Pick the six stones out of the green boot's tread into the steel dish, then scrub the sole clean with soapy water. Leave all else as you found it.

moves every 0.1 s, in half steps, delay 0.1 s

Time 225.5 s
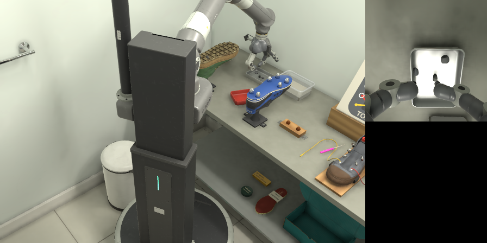C540 R601776694500600501577499564020t500477658i530625657m500521660r470625657e540654639

R428414461
R417418455
R410426453
R404432454e425420454
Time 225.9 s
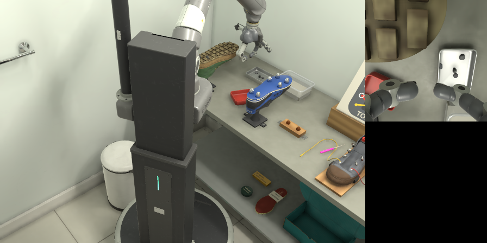C540 R585757685501600502577498564020t500477658i530625657m500521660r470625657e528632631

R399438456
R391448461
R385460465
R383472468
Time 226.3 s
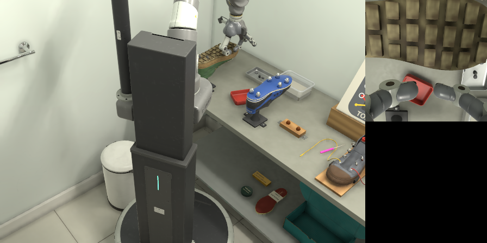C540 R562744675501600502577498564020t500477658i530625657m500521660r470625657e512615619

R390484476
R405496482
R430510487
R452520492
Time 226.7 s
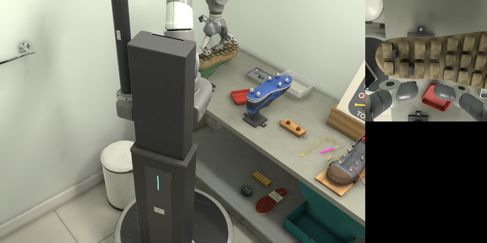C540 R539742670501600501577499564020t500477658i530625657m500521660r470625657e500606608

R475524496
R491524500
R498522499
R500518500
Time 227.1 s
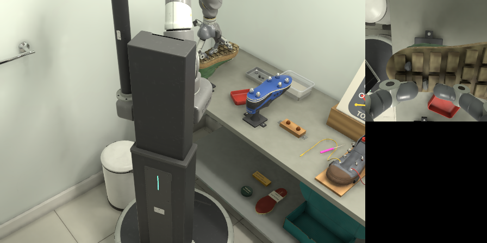C540 R534747669500600500577500564020t500477658i530625657m500521660r470625657e498607610

R500510500
hold
hold
Rt500505500m500495500
hold
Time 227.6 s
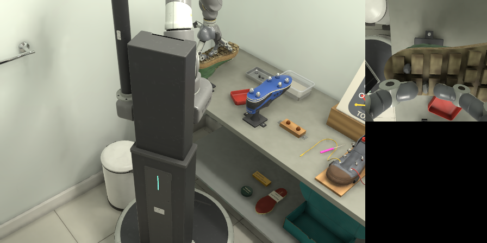C540 R534748669500600500577500564020t500477658i530625657m500520660r470625657e498608611

hold
Rt500504500m500495500
hold
Rt500503500m500495500
